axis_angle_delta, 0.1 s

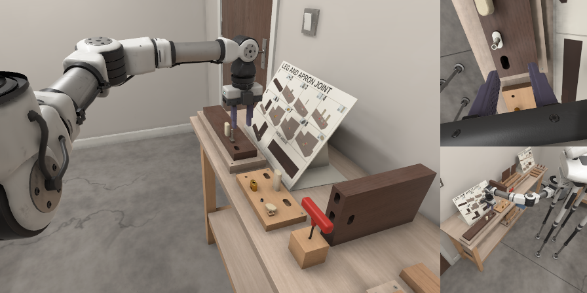R 826 194 139, 0 0 -100, 91 -42 0, 38. Base. Camera 274 -323 507, 57 64 -52, 74 -67 -2

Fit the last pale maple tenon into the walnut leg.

position: -1.1 -5.4 -0.1; rotation: -0.87 0.49 -0.03 0.3
base: 0.0 0.0 0.0
